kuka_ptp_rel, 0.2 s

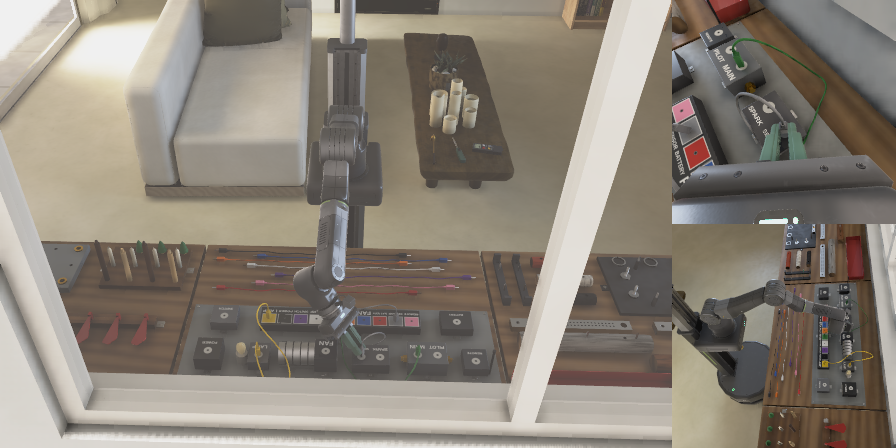R joints 3 75 37 44 56 -85, 830 47 70, 32 56 -76, 87 -50 0, 11. Torso joints 524. Base. Camera 1991 12 1422, -78 -2 -63, -3 100 0

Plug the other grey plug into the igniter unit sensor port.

GRIP(0.0)
